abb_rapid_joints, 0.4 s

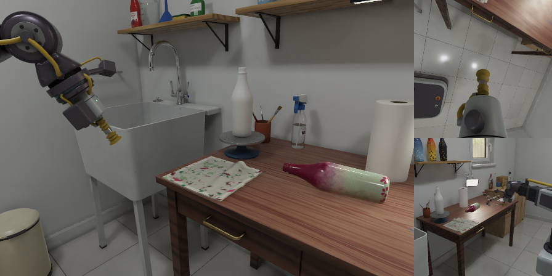R joints -64 94 56 56 1 -65 120, 345 616 232, 20 44 -88, 78 47 41, 40. Torso joints 613. Camera 766 403 366, -65 70 -29, 74 68 -3
MoveAbsJ [-64.2,93.7,55.8,55.8,0.7,-65.1,119.6], vmax, fine, tool0;
g_MoveTo 40.0;
Set_torso [612.7];

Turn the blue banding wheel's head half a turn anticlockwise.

MoveAbsJ [-73.0,89.9,60.6,60.6,-6.1,-45.9,128.5], vmax, fine, tool0;
